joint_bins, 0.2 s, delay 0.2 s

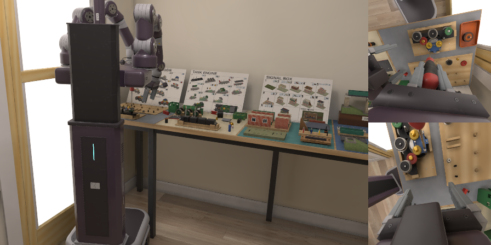R joints 4 -2 92 68 45 24 -120, 368 -147 113, 9 29 -95, 96 -28 0, 94. L joints -33 29 30 86 -1 35 -4, 409 -34 203, 0 1 -100, 60 80 1, 30. Torso joints 825. Base. Camera -1618 -545 507, 96 8 -26, 9 -100 3

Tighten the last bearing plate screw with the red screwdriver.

128 128 128 128 128 128 128 255 128 127 128 129 127 128 218 56 128 128 128 128
